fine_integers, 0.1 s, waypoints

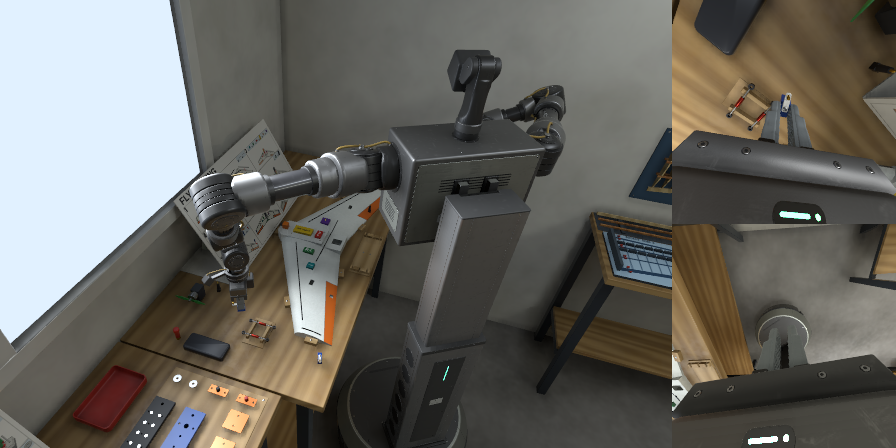R 401 -287 171, 0 0 -100, -37 -93 0, 12. L 85 606 85, 0 1 -100, 100 -5 0, 12. Base. Camera -838 576 1116, 75 -21 -62, -24 -97 4
40076,-28679,17148,-30862,5860,-43,1171,8467,60622,8519,-22716,-21651,-129,1173,0,0,0

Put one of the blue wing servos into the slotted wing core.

40214,-28668,17166,-30845,6025,-4,1171,13513,54043,9035,-25236,-18707,-12,0,1,5,0
